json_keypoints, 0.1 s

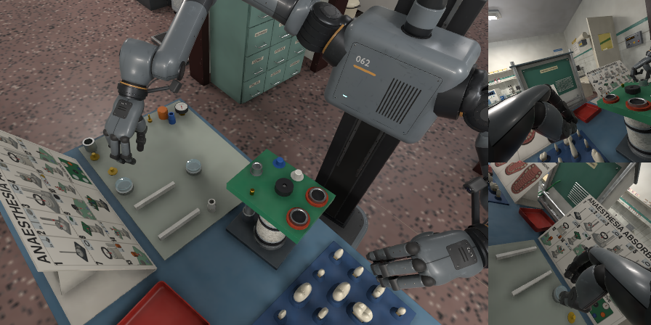R 604 -384 137, 3 2 -100, 96 29 3, 26, tips 17 25 123, 25 68 124, 6 68 125, -13 40 66. L 529 177 236, 23 -53 -82, -84 32 -44, 0, tips 16 -38 123, 24 -49 124, 6 -50 124, -13 -51 121. Base. Camera 849 101 723, -53 -35 -77, -62 78 7
{"right": {"points": [600.7, -386.0, 256.6, 582.1, -390.3, 135.9, 626.4, -377.0, 137.5], "thumb": [17.2, 25.4, 123.4], "index": [25.5, 68.3, 124.2], "middle": [5.6, 68.2, 124.9], "ring": [-13.1, 40.4, 66.5]}, "left": {"points": [501.8, 240.3, 333.9, 520.8, 180.3, 231.2, 537.6, 174.0, 239.9], "thumb": [15.7, -38.1, 123.2], "index": [23.6, -49.0, 124.3], "middle": [5.6, -50.1, 124.0], "ring": [-13.0, -51.5, 121.0]}, "base": [0.0, 0.0, 0.000]}

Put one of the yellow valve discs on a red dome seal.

{"right": {"points": [613.2, -427.5, 230.2, 595.0, -431.8, 109.4, 640.0, -420.8, 111.1], "thumb": [17.2, 24.9, 123.7], "index": [25.4, 68.9, 124.6], "middle": [5.6, 68.9, 125.0], "ring": [-13.3, 40.0, 65.8]}, "left": {"points": [501.9, 240.6, 333.7, 520.8, 180.6, 231.0, 537.7, 174.3, 239.8], "thumb": [15.8, -41.2, 122.4], "index": [23.6, -51.9, 124.3], "middle": [5.6, -49.9, 123.3], "ring": [-13.5, -52.1, 121.1]}}
